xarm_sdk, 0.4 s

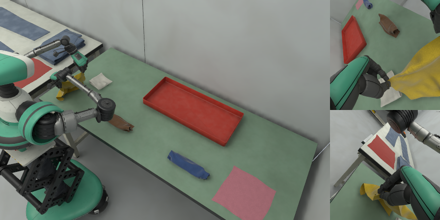R 349 153 168, 13 15 -98, 1 99 16, 0, tips 14 41 125, 24 44 124, 6 49 126, -10 43 56, -22 42 51. L 535 151 166, 12 15 -98, 1 99 15, 0, tips 16 -41 122, 17 -55 124, 7 -45 63, -10 -43 56, -22 -42 51. Base. Camera -218 -1026 1274, 55 36 -76, 58 -82 3
right.set_servo_cartesian([348.9, 152.7, 167.6, 170.9, 7.1, 178.2])
right.set_gripper_position(0)
right.move_thumb(13.9, 40.6, 124.5)
right.move_index(23.5, 44.5, 123.6)
right.move_middle(6.1, 48.8, 126.2)
right.move_ring(-10.5, 42.9, 55.8)
right.move_little(-21.9, 41.8, 51.0)
left.set_servo_cartesian([534.9, 151.3, 166.0, 171.4, 6.6, 178.2])
left.set_gripper_position(0)
left.move_thumb(16.1, -41.3, 122.5)
left.move_index(16.9, -54.8, 124.1)
left.move_middle(6.9, -44.9, 63.1)
left.move_ring(-10.1, -42.6, 55.8)
left.move_little(-22.0, -41.9, 50.8)
base.move(0.0, 0.0, 0.0)

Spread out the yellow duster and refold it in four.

right.set_servo_cartesian([347.7, 123.9, 139.7, 168.5, 7.0, 177.9])
right.move_thumb(20.1, 79.6, 102.2)
right.move_index(16.5, 29.3, 115.0)
right.move_middle(3.7, 28.1, 112.6)
right.move_ring(-10.7, 43.2, 55.6)
right.move_little(-21.5, 41.8, 51.0)
left.set_servo_cartesian([534.4, 123.2, 139.1, 168.9, 6.9, 177.9])
left.move_thumb(20.1, -72.8, 105.1)
left.move_index(22.8, -22.7, 104.9)
left.move_middle(6.8, -45.0, 63.1)
left.move_ring(-10.2, -42.9, 55.5)
left.move_little(-21.6, -41.9, 50.9)
